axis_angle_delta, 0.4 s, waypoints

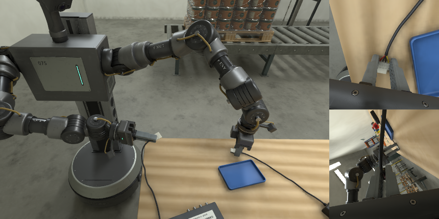R 405 409 91, 14 98 -11, -30 -6 -95, 7. L 393 739 12, 0 0 -100, 96 -27 0, 22. Camera 855 446 599, -77 1 -64, 0 100 1

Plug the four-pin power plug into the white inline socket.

right position: 0.0 0.0 0.0; gripper: 0.0
left position: -0.4 -0.1 0.7; gripper: 0.0
